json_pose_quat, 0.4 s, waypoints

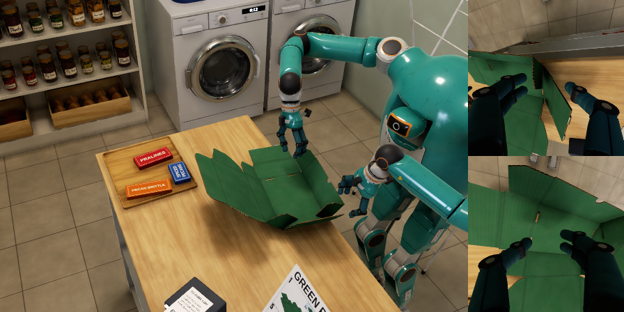R 448 -160 965, 4 26 -96, -21 95 25, 44, tips 0 -31 146, 12 30 147, -12 30 147. L 419 130 978, 15 -32 -94, 22 93 -28, 60, tips 0 39 146, 12 -38 147, -12 -38 147. Base. Camera 1157 926 2044, -32 -69 -65, -91 41 0
{"right": {"position": [0.448, -0.160, 0.965], "rotation": [0.036, -0.103, 0.986, 0.130], "gripper": 0.044, "thumb": [0.000, -0.031, 0.146], "index": [0.012, 0.030, 0.147], "middle": [-0.012, 0.030, 0.147]}, "left": {"position": [0.419, 0.130, 0.978], "rotation": [0.091, 0.097, 0.979, -0.153], "gripper": 0.060, "thumb": [0.000, 0.039, 0.146], "index": [0.012, -0.038, 0.147], "middle": [-0.012, -0.038, 0.147]}, "base": [0.000, 0.000, 0.000]}

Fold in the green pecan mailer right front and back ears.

{"right": {"position": [0.383, -0.221, 0.954], "rotation": [0.036, 0.009, 0.959, 0.282], "gripper": 0.028, "thumb": [0.000, -0.022, 0.146], "index": [0.012, 0.022, 0.147], "middle": [-0.012, 0.022, 0.147]}, "left": {"position": [0.472, 0.035, 0.984], "rotation": [0.033, 0.085, 0.995, -0.030]}}
